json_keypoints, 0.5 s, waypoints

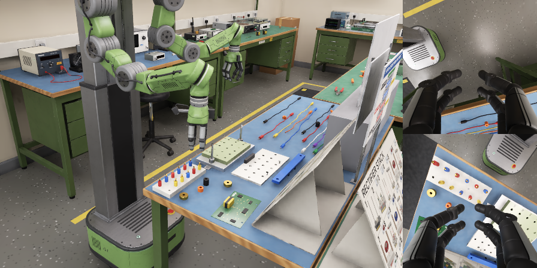R 541 -186 936, 0 0 -100, -49 87 0, 18, tips 18 -17 147, 18 17 147, -18 17 146, -18 -17 147. L 220 580 949, 0 0 -100, 36 93 0, 30, tips 18 23 146, 18 -23 147, -18 -23 147, -18 23 147. Base. Camera 1146 -1034 1472, -52 74 -43, 81 58 3
{"right": {"points": [541.3, -185.9, 1055.7, 550.7, -202.6, 935.8, 532.1, -169.8, 935.6], "thumb": [18.4, -16.8, 146.9], "index": [18.4, 16.9, 146.7], "middle": [-18.4, 16.5, 146.4], "ring": [-18.4, -17.1, 147.0]}, "left": {"points": [219.4, 580.2, 1068.7, 228.5, 603.0, 948.7, 210.8, 556.6, 948.8], "thumb": [18.4, 22.7, 146.4], "index": [18.4, -23.0, 146.8], "middle": [-18.4, -23.0, 146.8], "ring": [-18.4, 22.8, 146.8]}, "base": [0.0, 0.0, 0.000]}

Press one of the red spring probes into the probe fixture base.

{"right": {"points": [541.1, -186.2, 1027.1, 550.6, -203.2, 907.2, 532.1, -170.0, 907.0], "thumb": [18.4, -17.2, 147.0], "index": [18.4, 17.3, 146.8], "middle": [-18.4, 17.1, 147.1], "ring": [-18.4, -16.9, 147.1]}, "left": {"points": [220.0, 579.7, 1040.7, 229.3, 602.8, 920.6, 211.4, 556.1, 920.7], "thumb": [18.4, 22.8, 147.2], "index": [18.4, -23.2, 147.0], "middle": [-18.4, -23.2, 147.0], "ring": [-18.4, 23.3, 147.0]}, "base": [0.1, -0.4, 0.000]}
